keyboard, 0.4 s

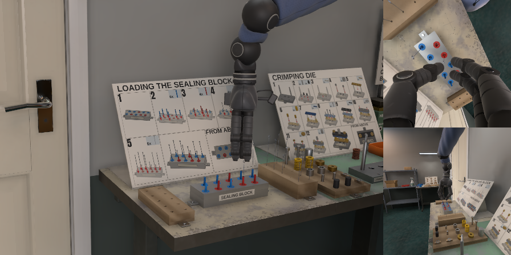R 145 432 1360, 1 99 -12, -15 -12 -98, 12, tips 0 -18 176, 15 16 178, -15 16 178. Base. Camera 559, 1 26 96, 100 -3 0

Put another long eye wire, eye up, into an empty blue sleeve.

> d64 r39 w28 i1 e3 x1
